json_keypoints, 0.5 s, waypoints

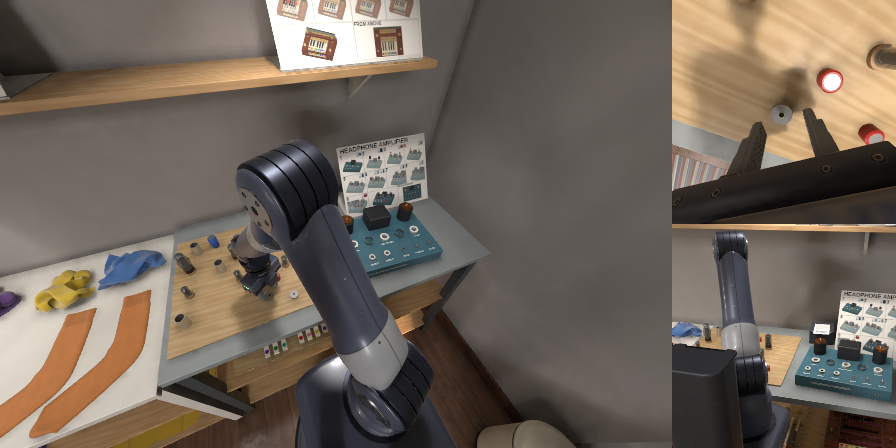R 423 188 906, 0 0 -100, 65 -76 0, 45. Base. Camera 16 124 1567, 65 -26 -72, -37 -93 0
{"arm": {"points": [422.9, 187.0, 1025.5, 401.8, 212.3, 905.6, 444.5, 162.8, 905.4]}, "base": [0.0, 0.0, 0.000]}

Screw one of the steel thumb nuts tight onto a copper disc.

{"arm": {"points": [422.5, 189.9, 995.7, 401.1, 214.9, 875.8, 443.9, 165.5, 875.7]}}
